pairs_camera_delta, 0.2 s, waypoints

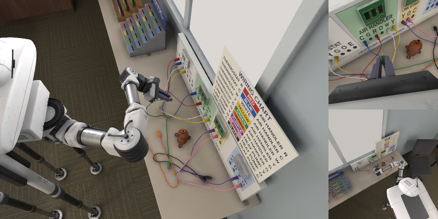R 16 -58 1105, 76 37 53, -4 84 -53, 11. Base. Camera 1850, 0 -53 -85

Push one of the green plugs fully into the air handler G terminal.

position x=+41 y=-1 z=+16 rotation rx=+0.5 ry=-3.9 rz=-8.2 grip=-11 | base forward=+0 left=+0 turn_left=+0.0
